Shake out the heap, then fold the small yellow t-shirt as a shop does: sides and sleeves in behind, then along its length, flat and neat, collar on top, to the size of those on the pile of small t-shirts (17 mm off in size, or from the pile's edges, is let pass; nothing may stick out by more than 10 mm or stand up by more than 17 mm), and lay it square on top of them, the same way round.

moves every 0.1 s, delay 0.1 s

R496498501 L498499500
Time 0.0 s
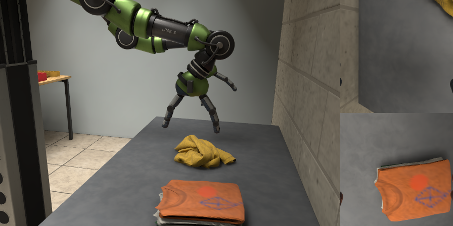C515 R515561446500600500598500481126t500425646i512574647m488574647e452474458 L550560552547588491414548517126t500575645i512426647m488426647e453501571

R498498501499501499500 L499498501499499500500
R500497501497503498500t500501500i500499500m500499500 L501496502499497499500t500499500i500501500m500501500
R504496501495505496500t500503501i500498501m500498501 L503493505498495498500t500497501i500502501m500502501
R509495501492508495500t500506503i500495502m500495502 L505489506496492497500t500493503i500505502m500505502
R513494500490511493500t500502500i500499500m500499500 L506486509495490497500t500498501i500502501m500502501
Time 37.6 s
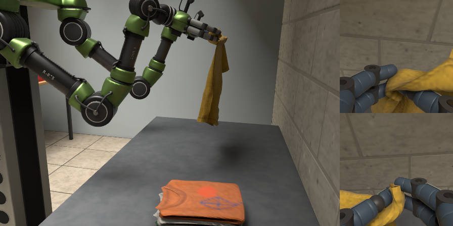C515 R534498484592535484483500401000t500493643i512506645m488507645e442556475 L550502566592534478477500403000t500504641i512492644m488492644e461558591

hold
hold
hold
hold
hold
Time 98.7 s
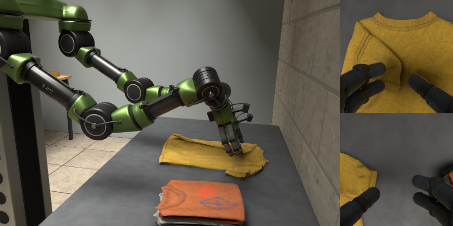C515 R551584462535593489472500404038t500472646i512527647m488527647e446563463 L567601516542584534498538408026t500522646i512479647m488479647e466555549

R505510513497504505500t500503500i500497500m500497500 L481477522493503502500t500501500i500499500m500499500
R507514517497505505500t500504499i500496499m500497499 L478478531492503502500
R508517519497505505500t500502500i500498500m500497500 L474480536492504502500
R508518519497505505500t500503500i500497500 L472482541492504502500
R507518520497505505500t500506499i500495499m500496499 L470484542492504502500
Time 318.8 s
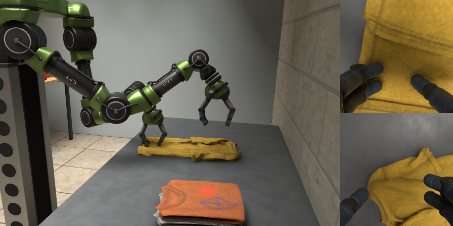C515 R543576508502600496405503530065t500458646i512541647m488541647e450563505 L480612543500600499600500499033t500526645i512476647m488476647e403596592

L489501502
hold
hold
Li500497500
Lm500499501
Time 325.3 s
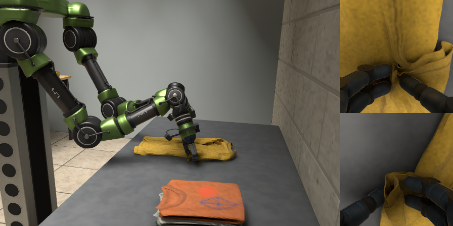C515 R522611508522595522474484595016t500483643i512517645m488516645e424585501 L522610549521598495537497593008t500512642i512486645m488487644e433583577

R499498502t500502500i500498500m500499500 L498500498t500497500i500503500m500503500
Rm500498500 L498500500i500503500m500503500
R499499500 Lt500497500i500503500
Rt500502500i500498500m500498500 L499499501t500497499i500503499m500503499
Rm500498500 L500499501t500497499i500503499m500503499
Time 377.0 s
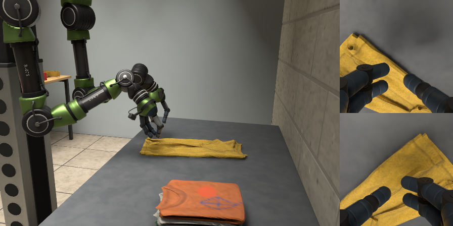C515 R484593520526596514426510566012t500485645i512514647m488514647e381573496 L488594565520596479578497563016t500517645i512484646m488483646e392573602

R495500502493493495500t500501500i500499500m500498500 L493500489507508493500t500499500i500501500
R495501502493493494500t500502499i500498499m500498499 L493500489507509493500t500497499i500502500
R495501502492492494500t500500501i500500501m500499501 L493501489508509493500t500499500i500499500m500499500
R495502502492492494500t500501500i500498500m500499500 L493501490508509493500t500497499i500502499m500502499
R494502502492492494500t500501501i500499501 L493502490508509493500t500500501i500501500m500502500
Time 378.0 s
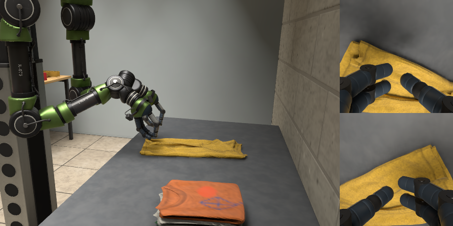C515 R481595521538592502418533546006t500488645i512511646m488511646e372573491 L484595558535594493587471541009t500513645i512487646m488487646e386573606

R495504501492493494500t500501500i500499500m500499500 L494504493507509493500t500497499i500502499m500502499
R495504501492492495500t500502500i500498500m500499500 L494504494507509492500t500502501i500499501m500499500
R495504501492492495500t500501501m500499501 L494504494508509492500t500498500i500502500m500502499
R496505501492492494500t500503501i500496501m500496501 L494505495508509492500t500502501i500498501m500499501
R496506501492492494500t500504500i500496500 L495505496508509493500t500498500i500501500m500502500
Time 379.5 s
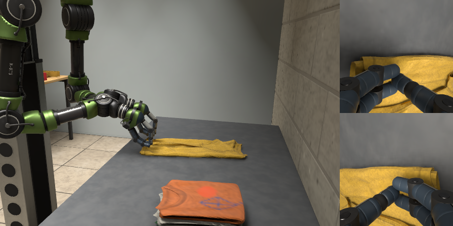C515 R478605522555583491418556514000t500495645i512504647m488504646e360571483 L480605554555583503583445504000t500503644i512495646m488495646e378572617

R497519500m500498500 L497519500
R498514500 L498515501t500497499i500503499m500503499
R498509500t500504499i500497499m500497499 L497509501t500493497i500506498m500506498
R497504501t500507496i500494497m500494497 L497504500t500492496i500507497m500507497
R495501501t500509496i500492497m500492497 L495502500t500492496
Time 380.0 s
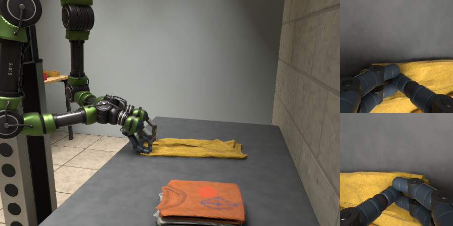C515 R477610522556583491418556514000t500496645i512504646m488504647e360571483 L479611554555583503583444504000t500503645i512496646m488496646e377571617

R493500501m500493497 L493501500
R491500500m500493497 L491500501
R490499500t500508496 L490499501
R489499500 L489499501
R488499501 L489499501
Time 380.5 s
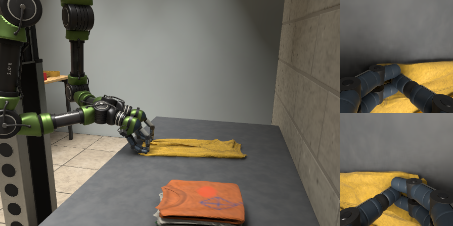C515 R475611522555583491418556514000t500497645i512503646m488503646e358570481 L477611554555583503583444504000t500503644i512496646m488496646e377571619

R488500501 L488499501
R489500501 L489499500
R490500500 L489500500
R490499500 L491500500
R492499500 L492500501
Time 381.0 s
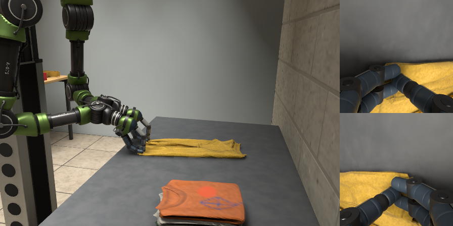C515 R471611522556583491418556514000t500497645i512503646m488503646e356569479 L472611555555583503583444504000t500503644i512496646m488496646e376571621

R494499501 L494499500
hold
hold
L499500501
R499500500
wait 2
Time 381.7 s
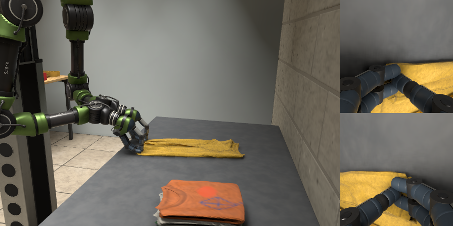C515 R469611523555583491418556514000t500497645i512503646m488503646e356569477 L471611555555583503583445504000t500503644i512496646m488496646e376570623

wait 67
R500495500500499500500 L500495500499500500500
R502490499501498500500 L502490501499501500500
R505483498502497501500 L505483502498501501500
R508479497503497502500 L508479502497502502500
R512478497503496502500 L512479502497502502500
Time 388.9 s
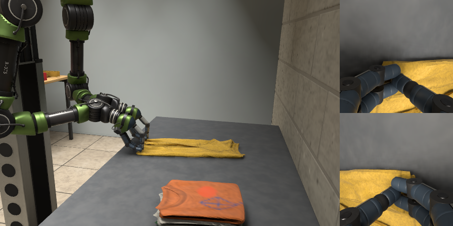C515 R470608522555583493418555513000t500497645i512503646m488503646e355569477 L472608555555584502583445504000t500503644i512496646m488496646e375570623

R516481496503496502500 L516482502497502502500
R521487496 L521487502
R524491497t500500501i500500499m500499500 L524491501
R528494497i500501500m500500499 L528494500t500499500i500501500m500501500
R531495498m500500499 L532495499
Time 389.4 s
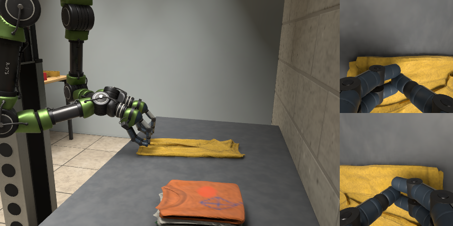C515 R477602521553585498416553511000t500496645i512504646m488504647e356570482 L479602555553585498585447504000t500503644i512496646m488496646e375571619

R534497498t500500499m500499500 L534496499t500499500m500501500
R536497498t500500499i500499500m500499500 L536497498t500499500
R537497498t500501499 L537497497
R538497498i500498499m500498499 L537498498t500499499
R537498499 L537498498i500501500
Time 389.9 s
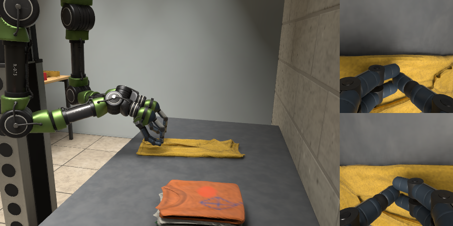C515 R492601520553585498416553511000t500495645i512504647m488504647e368573490 L494601554553585498585447504000t500504645i512495646m488495646e383573609

R536499499 L536498498
R535501499 L535501498i500502499
R534504498 L534504498
R530509498 L531510498
R525515498 L526515498
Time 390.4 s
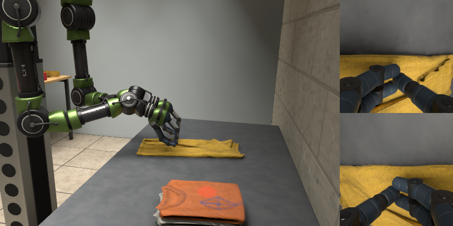C515 R505602520553585498416553511000t500495645i512504646m488504647e378573494 L507602554553585498585447504000t500504645i512496646m488495646e390573603

R516519499 L516519499m500502499
R508521500 L508521500
R503520500 L502520500t500498499
R500517500 L500516500
R498511500 L498511500t500495499i500503499m500503499
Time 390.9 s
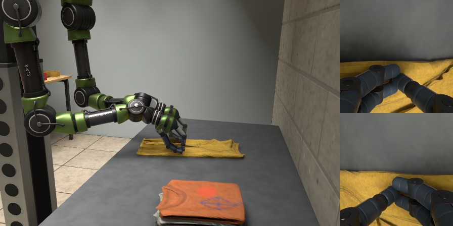C515 R510610519553585498416553511000t500495645i512504646m488504647e384573496 L513610553553585498585447504000t500504645i512496646m488496646e395573600

Rt500506497i500494498m500494498 Lt500492497i500506498m500506498
R496502500t500510496i500492497m500492497 L496502500t500491496i500507497m500507497
R495500501t500509496 L495500500i500507497
R495500501m500493497 Lm500507497
Lt500492496
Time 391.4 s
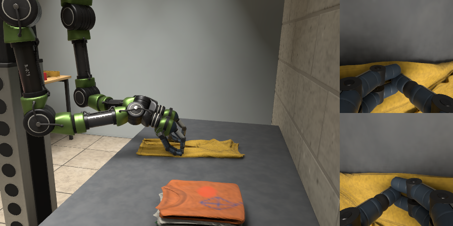C515 R510611519553585498416553511000t500497645i512502646m488503646e383573496 L512611553553585498585447504000t500503645i512497646m488496646e394573600

hold
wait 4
R497499500 L496499501
R494499500 L494499501
R492499500 L492499501
R491499500 L491499500
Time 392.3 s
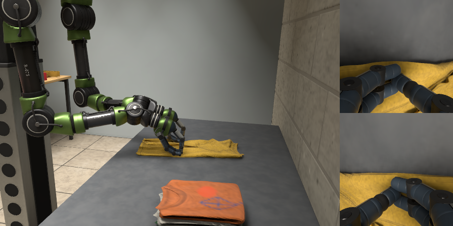C515 R509611519553585498416553511000t500497645i512502646m488503646e382573496 L511611553553585498585447504000t500502645i512497646m488497646e394573601

R492499500 L492500500
R492500500 L492500500
R494500501 L494500501
R495499501 L495499501
R497495501 L497495500
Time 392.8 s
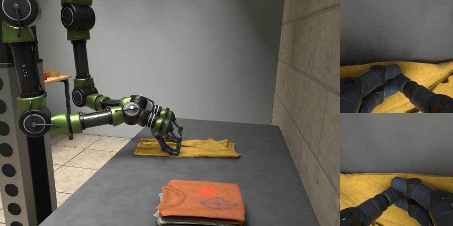C515 R506611519553585498416553511000t500497645i512502646m488503646e379573495 L508611553553585498585447504000t500502645i512497646m488497646e392573602

R498491500 L498491500
R501485500 L500485500
R503480500 L502480500
R505479500 L505479500
R508480500 L509480500
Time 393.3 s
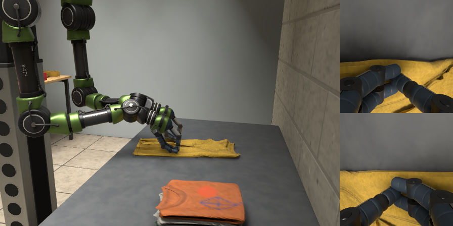C515 R506608519553585498416553511000t500497645i512502646m488503646e379573495 L508608554553585498585447504000t500502645i512497646m488497646e391573602

R513484500 L514484500
R519487500t500501500i500499500m500499500 L519488499t500499499i500502499m500502499
R525490500t500499500i500501500m500501500 L525490499t500501500i500501500m500501500
R530492500t500499500i500501500m500501500 L529492499t500501500i500499500m500499500
R533493500 L533492499i500501500m500501500
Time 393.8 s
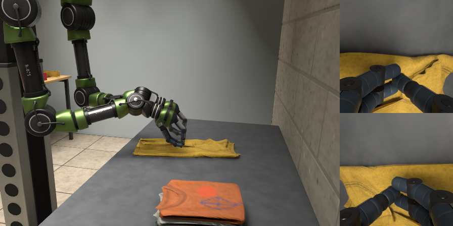C515 R511602519553585498416553511000t500495645i512503647m488504647e385573496 L513602553553585498585447504000t500504645i512496646m488496646e396573599

R534494501t500501499i500499499m500499499 L534494500t500499499
R534495501t500502499m500498499 L534495499t500498499i500502499
R533497500i500498499 L533497499
R532501499t500503499m500498499 L532501499
R530506499 L530506499
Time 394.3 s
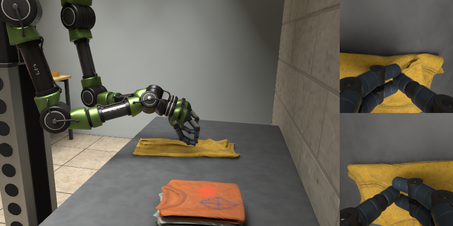C515 R525600520553585498416553511000t500495645i512504646m488504646e397571500 L527600553553585498585447504000t500504645i512496646m488496647e406571594

R524512499 L524512499
R517517499t500502499 L517517499
R509520499t500502500 L509520499
R503521500 L503522500
R500519500 L500519500
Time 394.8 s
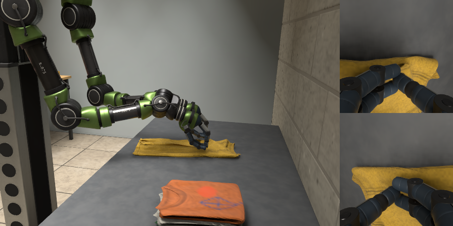C515 R534605519553585498416553511000t500496645i512504646m488504646e405569501 L536605552553585498585447504000t500504645i512496646m488496647e414569591

R499516500t500501500i500499500m500499500 L499516500t500496499i500502499m500502499
R499510500t500504498i500495499m500496499 L499510500t500493498i500505498m500505498
Rt500508496i500492497m500493497 Lt500490496i500507497m500507497
R499502500t500509495i500491496m500492496
hold
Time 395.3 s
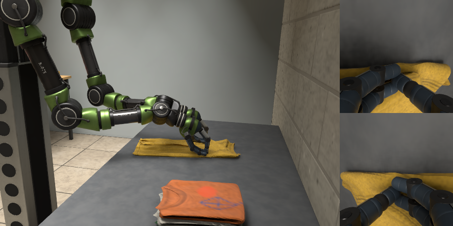C515 R534611519553584498416553511000t500496645i512503647m488503647e406568501 L536611552553585498585447504000t500503645i512496646m488496647e414569591

Ri500493497
hold
R499499500
R499496500 L500496500
R500492500 L500492500
R500486500 L500486501
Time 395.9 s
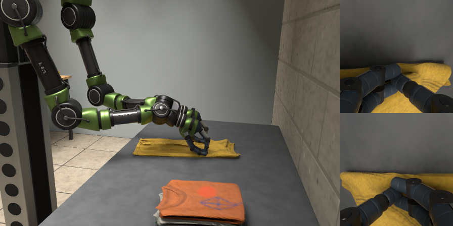C515 R534611519553585498416553511000t500497644i512502646m488503646e406568501 L536611552553585498585447504000t500502645i512497646m488496647e414569591

R501482500m500493497 L501482501
R502479500500500501500 L502479501500500502500i500507497
R504478500501500503500 L504478501499499504500m500507497
R509479500501500507500t500504498i500497498m500497498 L507478500499499507500t500496498i500503498m500503498
R514480500501500509500t500499500i500501500m500501500 L511480500499498509500t500502499i500500499m500500499
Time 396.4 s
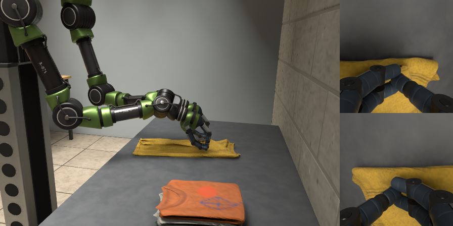C515 R535603519551586499415551512000t500497644i512503646m488503646e408568501 L538603553550586498586450505000t500502645i512496646m488496647e416568590

R519481500502501511500t500488501i500511500m500511500 L514483500499497511500t500513500i500490500m500490500
R522484500502501512500t500494501i500505500m500505500 L517484500499497512500t500506501i500496501m500496501
R524486500502501513500t500488501i500512501m500511501 L519486500499497512500t500512501i500489501m500489501
R525488500502501513500t500496500i500505500m500504500 L520487500499497512500t500505500i500495500m500495500
R524489500502501512500t500491500i500510500m500510500 L519490500499497513500t500509500i500490500m500490500
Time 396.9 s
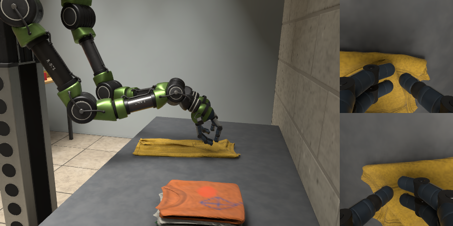C515 R543598519539592500409538513009t500486646i512512647m488512647e419563503 L543598553538592498592462509009t500514645i512488647m488488647e426564587

R522491500502501512500t500497500i500503500m500504500 L518492500499498513500t500503500i500496500m500496500
R521493500502501512500t500492500i500508500m500509500 L517493500499499513500t500508500i500492500m500492500
R521494500502501512500t500496500i500504500m500504500 L517494500499500512500t500504500i500496500m500496500
R521494500501501512500t500493500i500508500m500507500 L517494500498500512500t500507500i500493500m500493500
R521495501501501512500t500497500i500504500m500503500 L516495500498500512500t500504500i500496500m500496500
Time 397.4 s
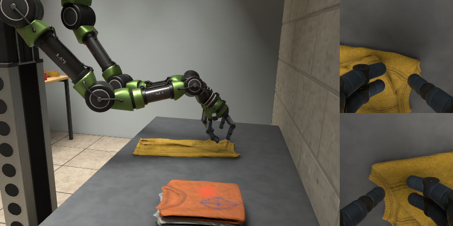C515 R552596519523597502404522516026t500478646i512521647m488521646e435552505 L550596553522598498597479511027t500523645i512479647m488479647e439556584

R519496501501501511500t500494500i500506500m500506500 L515496501498500511500t500506500i500494500m500494500
R517496501502501510500t500496500m500504500 L513497501499500510500i500496500
R512497500502500508500t500496500i500504500m500505500 L510497500499500508500t500504500i500496500m500496500
R509497500501500506500m500503500 L507497500499500506500t500502500
hold
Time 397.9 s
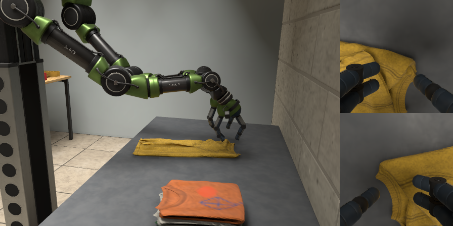C515 R559595519509600504402508517040t500471646i512528647m488528647e450538506 L556595552508600496599493511041t500530645i512472647m488472647e451546582

hold
hold
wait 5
R498498499 L499499500
hold
hold
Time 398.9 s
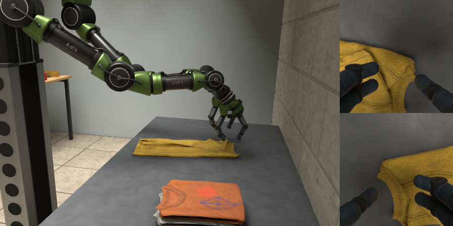C515 R560595519507600504402506517042t500470646i512529647m488529647e453534506 L557595553506600495599495512042t500530645i512471647m488471647e454544581

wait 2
R498498500
Re503499500 L499498500e504499499
Re503502500 Le504502499
Re503506500 Le504506499
R499498500e503510500 Le504510499
Re503513500 Le504513499
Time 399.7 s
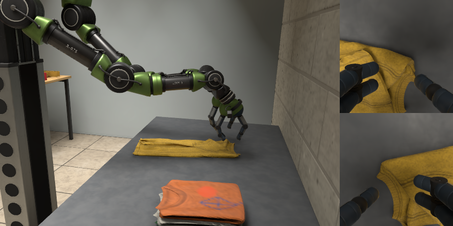C515 R560594519507600504402506517042t500470646i512529647m488529647e453535506 L557594552506600495599495512042t500530645i512471647m488471647e454545581

Re503516500 Le505515499
Re503518500 Le505517498
Re504520500 Le506518498
Re504521500 Le506519498
Re505521500 Le507519498
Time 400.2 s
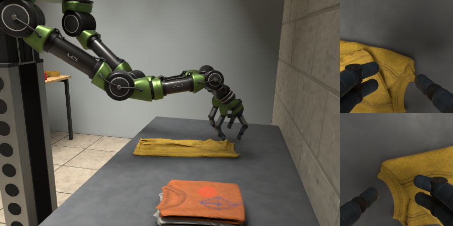C515 R560594519507600504402506517042t500470646i512529647m488529647e453543506 L557594552506600495599495512042t500530645i512471647m488471647e454551581

Re505520500 Le507519498
Re505520500 Le507519498
Re506519500 Le508518498
Re506519500 Le508518498
Re507518500 Le508518498
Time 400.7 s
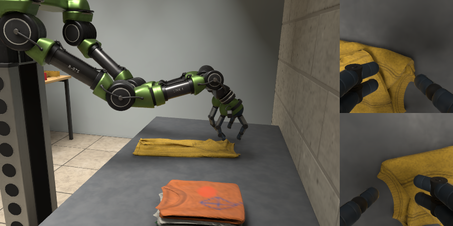C515 R560594519507600504402506517042t500470646i512529647m488529647e454552506 L557594552506600495599495512042t500530645i512471647m488471647e456560581

Re507518500 Le508518497
Re507518500 Le509517497
Re507518500 Le509517497
Re507517501 Le509517497
Re508516501 Le509516497
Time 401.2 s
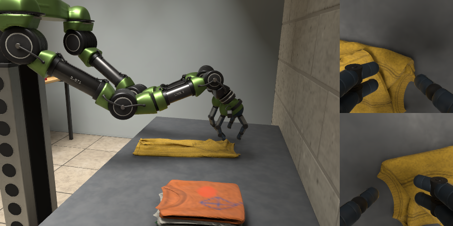C515 R560594519507600504402506517042t500470646i512529647m488529647e455560507 L557594552506600495599495512042t500530645i512471647m488471647e458568580

Re507515501 L499499500e509515497
R498500500e507513500 Le508513498
Re506510500 Le507510498
hold
Re504503500 Le504504499
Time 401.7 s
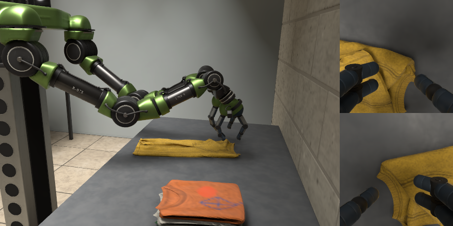C515 R560594519507600504402506517042t500470646i512529647m488529647e457567507 L557595552506600495599495512042t500530645i512471647m488471647e461574579

R499500500
hold
hold
hold
R500501500501500501500 L501502499500500501500
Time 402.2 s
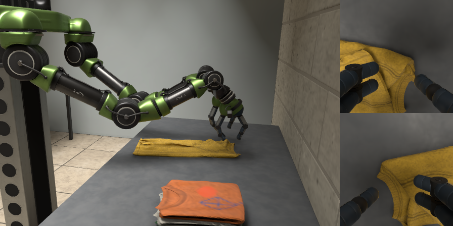C515 R560594519507600504402506517042t500470646i512529647m488529647e458568507 L557594552506600495599495512042t500530645i512471647m488471647e461576579

R501503500 L503504498
R504506499501500503500 L506506496500501503500
R505509499500500503500 L509509495500501503500
R507511499501499505500 L511511494500501504500
R507514499501499505500 L511514494500501505500
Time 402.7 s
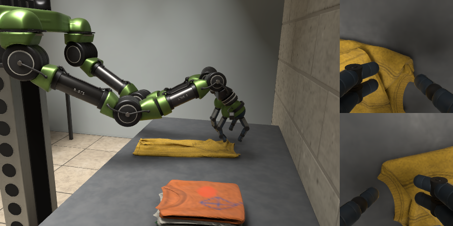C515 R561596519504600505401503517042t500470646i512529647m488529647e459566507 L559597551503600495599498511042t500530645i512471647m488471647e463573578

R507515499501499505500 L510515494499501505500
R505516499501499505500 L509516495499501505500
R504517499501500505500 L507516496499501505500
R502517499501500505500 L504517498499501504500
R500518500 L502518499500501503500
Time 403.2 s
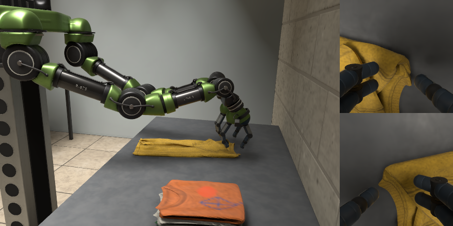C515 R564603519496600506401495516042t500470646i512529647m488529647e463559506 L563603549495600495599505509042t500530645i512471647m488471647e467566577

R499518500 L500519499
R498518500 L499517499
R498516500 L498516500
R498514500 L498513500
R498510500 L498510500
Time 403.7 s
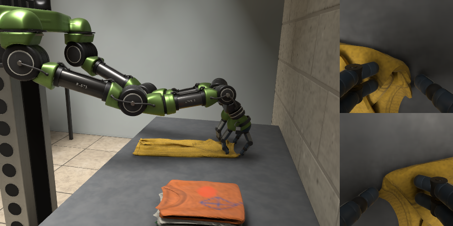C515 R564611519494600507402493516042t500470646i512529647m488529647e464556506 L563611549493600495599507509042t500530645i512471647m488471647e468565577

R498506500 L499506500
hold
Rm500499500
hold
hold
R497501500t500502500i500498500m500499500 L497501500t500499500i500501500m500502500
